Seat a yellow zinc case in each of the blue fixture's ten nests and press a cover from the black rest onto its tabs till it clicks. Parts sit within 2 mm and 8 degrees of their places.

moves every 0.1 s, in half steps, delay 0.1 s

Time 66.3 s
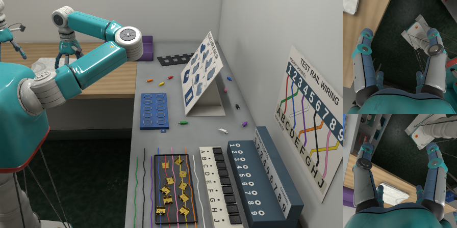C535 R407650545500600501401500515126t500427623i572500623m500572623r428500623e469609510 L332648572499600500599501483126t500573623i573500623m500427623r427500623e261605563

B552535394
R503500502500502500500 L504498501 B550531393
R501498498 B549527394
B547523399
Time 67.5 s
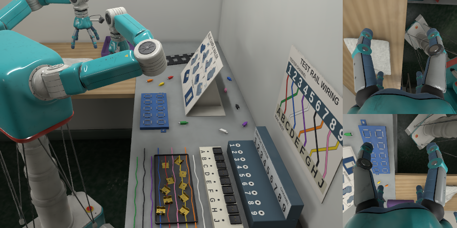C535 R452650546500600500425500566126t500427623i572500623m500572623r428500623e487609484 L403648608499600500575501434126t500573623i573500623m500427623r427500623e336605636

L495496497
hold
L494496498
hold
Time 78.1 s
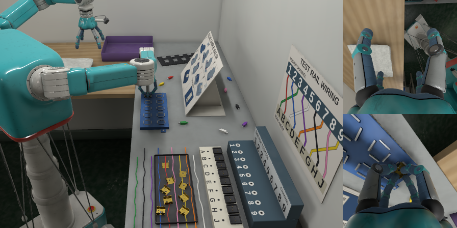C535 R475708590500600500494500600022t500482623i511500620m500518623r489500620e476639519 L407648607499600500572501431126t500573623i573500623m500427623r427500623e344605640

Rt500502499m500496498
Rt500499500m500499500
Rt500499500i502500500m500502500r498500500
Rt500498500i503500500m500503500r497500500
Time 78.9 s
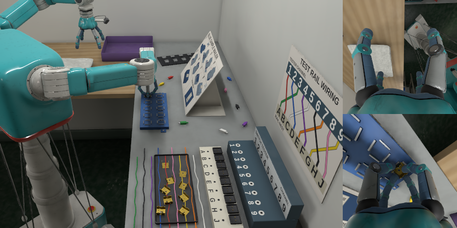C535 R475708590500600500494500600030t500478623i515500620m500521623r485500620e476639519 L407648607499600500572501431126t500573623i573500623m500427623r427500623e344605640

R498490499i506500502r494500502
R499478497i505500501r495500501
R502470482500492500500i503500501r497500501
R507472454500478500500i502500501r498500501e527476453
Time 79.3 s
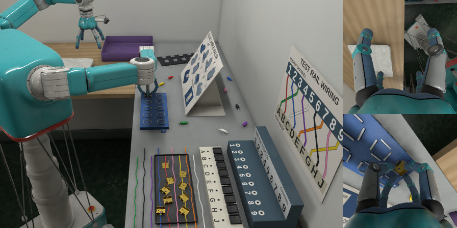C535 R476705589500600500491500600031t500478623i522500622m500522623r479500622e477638517 L407648607499600500572500431126t500573623i573500623m500427623r427500623e344605640

R514480422500468500500e538476426
R518490399500462500500e541482404
R521496384499460502500e536484389
R521496376499458502500
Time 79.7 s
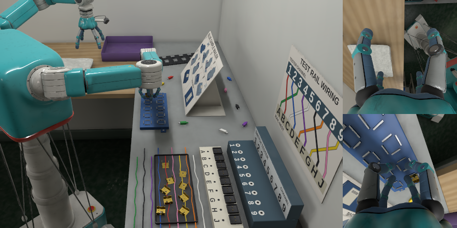C535 R479703571500600500468500595031t500478623i522500623m500522623r478500623e484634503 L407648607499600500572501431126t500573623i573500623m500427623r427500623e344605640

R521496376500456500500
R521498376500454500500
R521498376499454502500
R521498376499454502500
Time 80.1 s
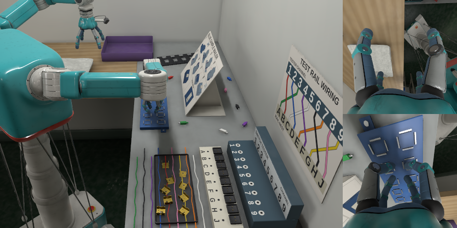C535 R485702541500600500435500576031t500478623i522500623m500522623r478500623e488629471 L407648607499600500572501431126t500573623i573500623m500427623r427500623e344605640

R522496375500454500500
R521496376500452500500
R521498376500452500500
R522498378500454500500
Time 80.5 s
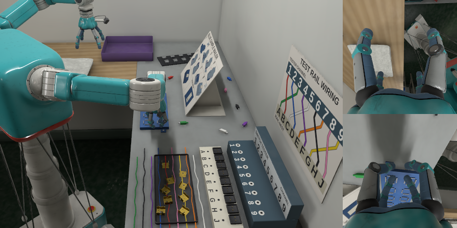C535 R490702517500600500414500552031t500478623i522500623m500522623r478500623e484623452 L407648607499600500572501431126t500573623i573500623m500427623r427500623e344605640

R524496376499456502500
R521496376499456502500
R520498381500456500500
R520498388500458500500
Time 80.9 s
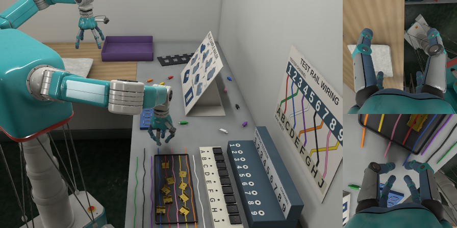C535 R496702487500600500401500516031t500478623i522500623m500522623r478500623e470612430 L407648607499600500572501431126t500573623i573500623m500427623r427500623e344605640

R517502403500464500500
R513510424498472499500
R508516452498480499500
R505516479
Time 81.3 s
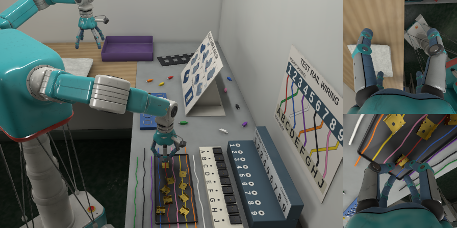C535 R499705470500600500400500494031t500478623i522500623m500522623r478500623e463607425 L407648607500600500572501431126t500573623i573500623m500427623r427500623e344605640

R502512494
hold
hold
hold
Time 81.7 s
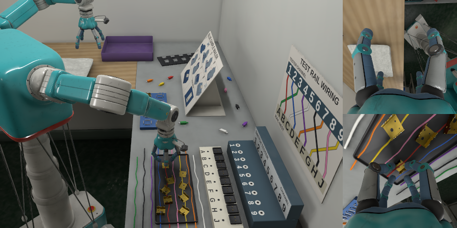C535 R500707469500600499400500494031t500478623i522500623m500522623r478500623e464608425 L407648607499600500572501431126t500573623i573500623m500427623r427500623e344605640

hold
hold
R498512499500498500500
R498524499
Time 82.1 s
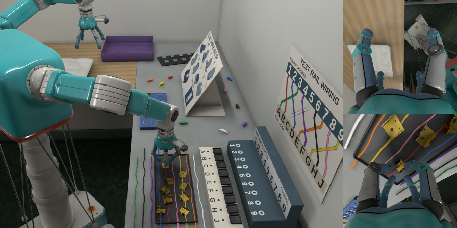C535 R500707469500600500400500493031t500478623i522500623m500522623r478500623e464608425 L407648607500600500572501431126t500573623i573500623m500427623r427500623e344605640

R500522500501498498500
R500512500
hold
hold
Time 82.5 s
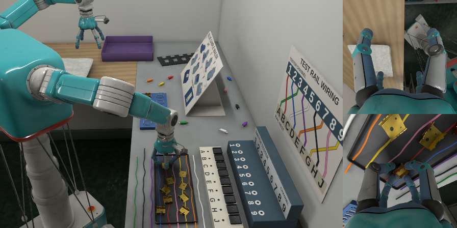C535 R500711469500600500400500492031t500478623i522500623m500522623r478500623e466610426 L407648607500600500572501431126t500573623i573500623m500427623r427500623e344605640

hold
Rt500504500i495500500m500496500r505500500
hold
Rt500504500i495500500m500496500r505500500
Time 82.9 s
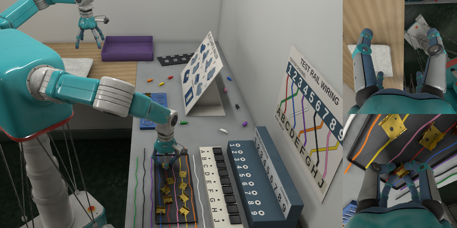C535 R500711469501600500400501492026t500481623i520500623m500520623r481500623e466610426 L407648607500600500572501431126t500573623i573500623m500427623r427500623e344605640

Rt500504500i496500500m500495500r504500500
R498498499t500502499i496500498m500496498r504500498
Rt500505497i493500496m500492496r507500496
R498492499
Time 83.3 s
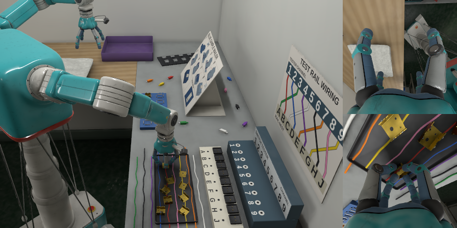C535 R500711469501600500400501492023t500482623i514500621m500518623r486500621e466610426 L407648607499600500572501431126t500573623i573500623m500427623r427500623e344605640

R498478499t500506498i495500498m500492497r505500498
R499462509502508501500
R497452529502522501500
R495460557499532502500
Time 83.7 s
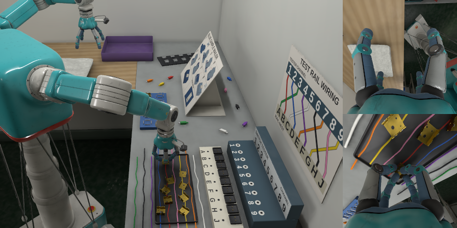C535 R500706471500600500400500497022t500482623i510500619m500518623r490500619e464608425 L407648607499600500572501431126t500573623i573500623m500427623r427500623e344605640

R493476592499538502500
R492490615500540500500
R494496624500542500500e560542565
R492498625500546500500
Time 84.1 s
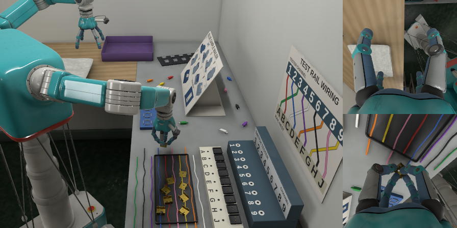C535 R498702496500600500405500530022t500483623i509500619m500518623r491500619e474615435 L407648607499600500572501431126t500573623i573500623m500427623r427500623e344605640

R492496625498546499500
R491498624500546500500
R491498624501548498500
R491498624501550498500
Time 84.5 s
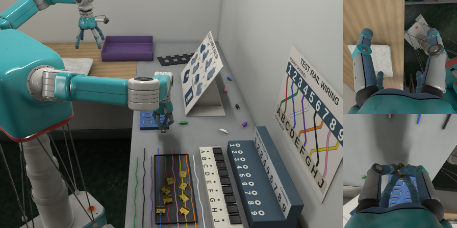C535 R496702524500600500421500561022t500483623i509500619m500518623r491500619e485624456 L407648607500600500572501431126t500573623i573500623m500427623r427500623e344605640

R491498627500548500500
R491498624500548500500e515524614
R491498624501548498500e505518622
R491496624501546498500
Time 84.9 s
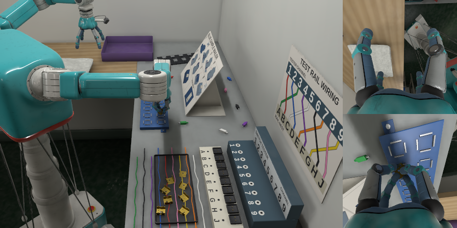C535 R494702552500600500449500586022t500483623i509500619m500518623r491500619e488630482 L407648607500600500572501431126t500573623i573500623m500427623r427500623e344605640

R491496624501544498500
R491496620500542500500
R492498615502540501500
R493502599501536498500
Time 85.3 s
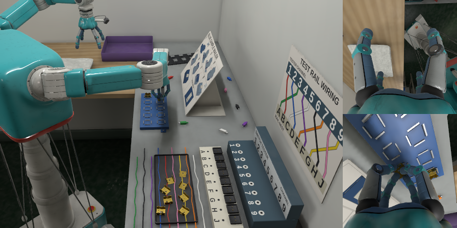C535 R491702579499600499479500598022t500483623i509500619m500518623r491500619e482635508 L407648607499600500572501431126t500573623i573500623m500427623r427500623e344605640

R494506576501528498500
R496512548501518498500
R498512521501508498500
R499510504501502498500
